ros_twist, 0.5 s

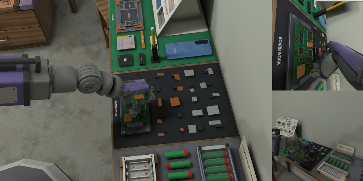R 666 -54 41, 23 -47 -85, 88 48 -3, 14, tips 17 25 104, 17 71 105, 7 36 87, -8 31 78, -18 32 71. Base. Camera 553 -608 908, 10 58 -81, 95 -30 -10

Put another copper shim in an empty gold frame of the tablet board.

twist: {linear: {x: 0.083, y: 0.006, z: 0.000}, angular: {x: -0.02, y: -0.08, z: 0.69}}
gripper: {position: 0.015}
thumb: {thumb_x: 0.000, thumb_y: 0.000, thumb_z: 0.000}
index: {index_x: 0.000, index_y: 0.000, index_z: 0.000}
middle: {middle_x: 0.000, middle_y: 0.000, middle_z: 0.000}
ring: {ring_x: 0.000, ring_y: 0.000, ring_z: 0.000}
little: {little_x: 0.000, little_y: 0.000, little_z: 0.000}
cmd_vel: {linear: {x: 0.000, y: 0.000}, angular: {z: 0.000}}
